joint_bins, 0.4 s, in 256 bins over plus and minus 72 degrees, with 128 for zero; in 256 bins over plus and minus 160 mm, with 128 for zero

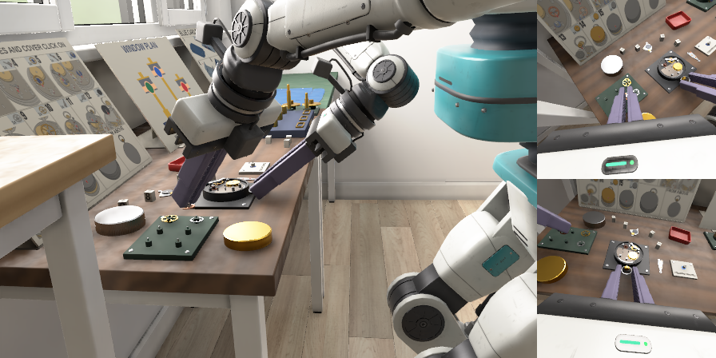R joints 91 -14 -122 106 -139 94 -44, 433 61 19, 79 -6 -62, -7 -100 0, 24. L joints 79 69 -93 118 -113 41 21, 514 209 61, 51 -38 -77, -60 -80 0, 5. Torso joints 228. Base. Camera 337 804 272, 11 -95 -31, -99 -9 -6

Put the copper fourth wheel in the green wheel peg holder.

128 128 128 128 128 128 128 27 122 128 126 124 124 122 127 13 128 128 128 128
